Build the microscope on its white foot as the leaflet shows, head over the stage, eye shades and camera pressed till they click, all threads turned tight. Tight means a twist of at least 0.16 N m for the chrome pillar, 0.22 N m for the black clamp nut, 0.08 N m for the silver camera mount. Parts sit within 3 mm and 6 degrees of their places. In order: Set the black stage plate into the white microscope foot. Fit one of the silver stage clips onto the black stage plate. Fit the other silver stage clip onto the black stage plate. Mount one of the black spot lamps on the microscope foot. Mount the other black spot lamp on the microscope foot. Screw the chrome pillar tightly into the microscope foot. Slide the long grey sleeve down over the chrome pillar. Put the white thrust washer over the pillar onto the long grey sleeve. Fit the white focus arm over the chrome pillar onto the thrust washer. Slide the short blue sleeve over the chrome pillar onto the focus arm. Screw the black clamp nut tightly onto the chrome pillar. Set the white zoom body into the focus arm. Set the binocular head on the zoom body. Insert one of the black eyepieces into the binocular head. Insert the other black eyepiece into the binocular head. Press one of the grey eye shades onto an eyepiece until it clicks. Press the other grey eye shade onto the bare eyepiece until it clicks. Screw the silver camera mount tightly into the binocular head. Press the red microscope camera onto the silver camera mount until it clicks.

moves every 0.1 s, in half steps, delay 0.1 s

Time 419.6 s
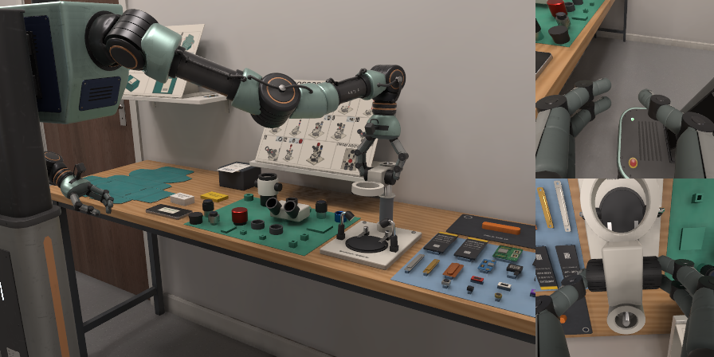C515 R573582565494600494419499558069t500456645i512542647m488542646e505530532 L378612599578547458452500412030t500524645i512477646m488477646e290561561

R496524500496500502500
R496524500
R498520500496500502500
R496510500
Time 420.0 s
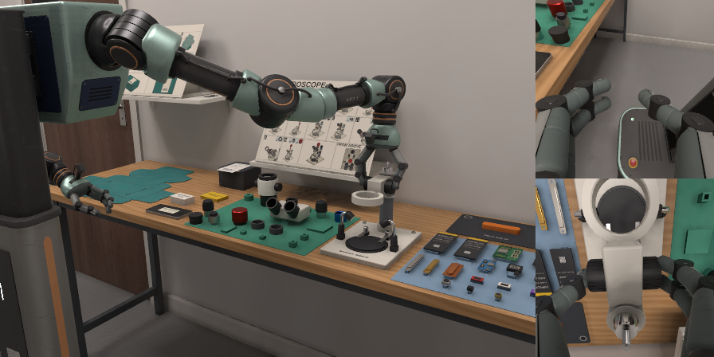C515 R573588565493599493419499558069t500456645i512542647m488542646e505531535 L378612599578547458452500412030t500524645i512477646m488477646e290561560

hold
hold
R496498500500500500500t500522497i500482498m500482498
Rt500499500i500499500m500499500
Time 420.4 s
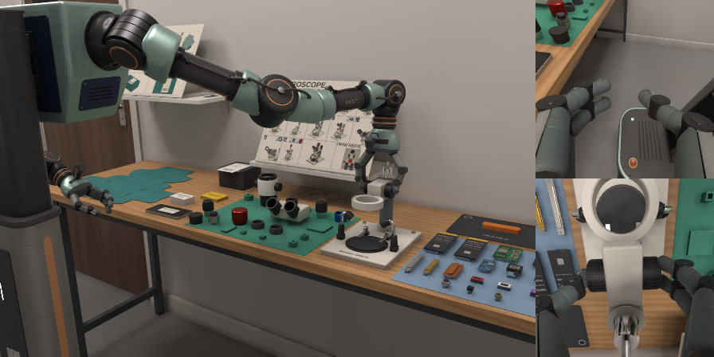C515 R573590565493599492419499558069t500456645i512542647m488542646e504531536 L378612599578547458452500412030t500524645i512477646m488477646e290561561

Rt500498500i500501500m500501500
Rt500497500i500503500m500502500
R498496500t500498500i500504500m500503500
Rt500494500i500508500m500508500
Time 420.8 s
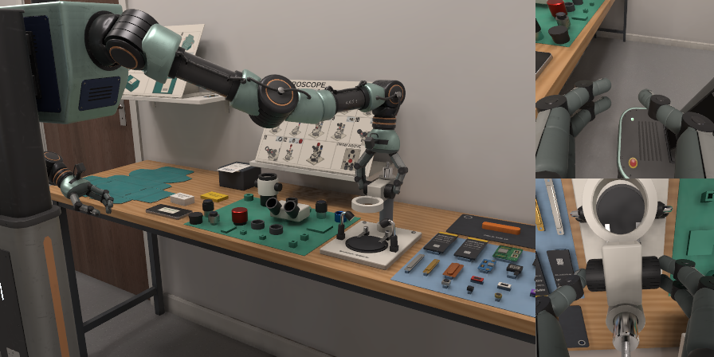C515 R572590565493599492419499558075t500452645i512544647m488544646e504531536 L378612599578547458452500412030t500524645i512477646m488477646e290561561

Rt500490500i500510500m500511500
R496498498t500493500
hold
Rm500502500
